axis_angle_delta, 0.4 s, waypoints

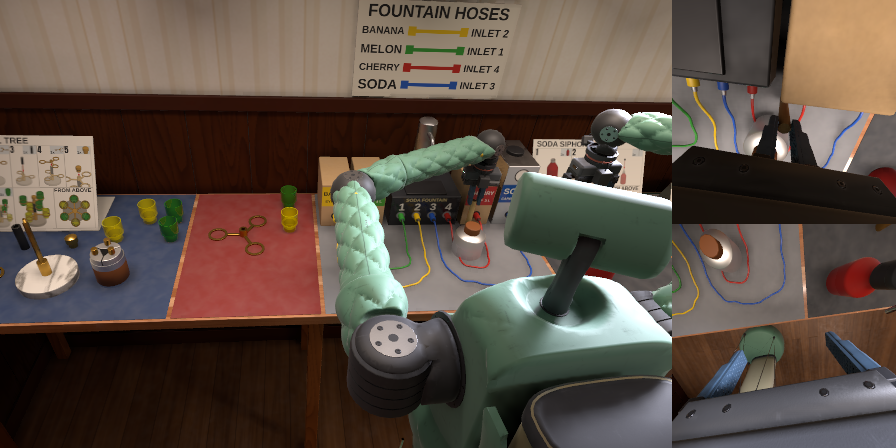R 510 -390 337, 0 0 -100, 0 -100 0, 110. L 813 -277 135, 0 0 -100, -19 -98 0, 17. Base. Camera -377 442 1020, 77 -17 -61, -17 -98 5

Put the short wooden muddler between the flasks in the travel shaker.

right position: 0.0 0.0 0.0
left position: 0.0 0.1 0.9; rotation: -0.93 -0.38 -0.06 0.1; gripper: 0.0
base: 0.0 0.0 0.0
